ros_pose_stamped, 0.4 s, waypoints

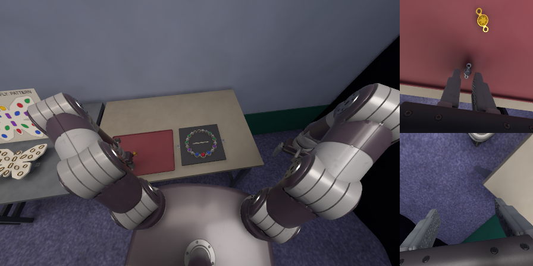R 326 -390 138, 0 0 -100, 43 91 0, 94. L 265 404 41, -1 -1 -100, 21 -98 1, 23. Base. Camera 12 6 790, 55 4 -83, 7 -100 0
right_pose: {position: {x: 0.3265, y: -0.3900, z: 0.1378}, orientation: {x: -0.218, y: -0.976, z: -0.002, w: 0.002}}
right_gripper: {position: 0.0940}
left_pose: {position: {x: 0.2650, y: 0.4036, z: 0.0411}, orientation: {x: 0.994, y: 0.108, z: -0.003, w: 0.005}}
left_gripper: {position: 0.0227}
base: {forward: 0.0000, left: 0.0000, turn_left: 0.000}

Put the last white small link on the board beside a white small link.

right_pose: {position: {x: 0.3262, y: -0.3901, z: 0.1378}, orientation: {x: -0.218, y: -0.976, z: -0.002, w: 0.002}}
left_pose: {position: {x: 0.2678, y: 0.4027, z: 0.0198}, orientation: {x: 0.994, y: 0.107, z: -0.004, w: 0.004}}
